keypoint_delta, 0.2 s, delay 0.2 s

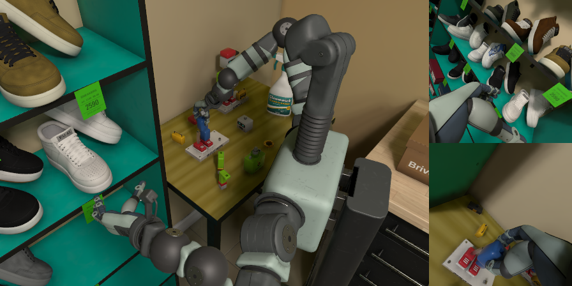R -40 810 1047, 1 100 0, -64 1 77, 28, tips 12 18 104, 20 59 106, 5 59 105, -8 36 47. L -191 549 465, -16 12 98, 94 -30 19, 81, tips 13 10 103, 18 -89 104, 3 -89 105, -11 -90 102. Base. Camera 986, 1 66 75, 100 -1 0

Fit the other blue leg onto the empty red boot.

R484520519492501514505500485t501517496i499491497m500492497r500500500 L500500500500500501500500501 B500500500
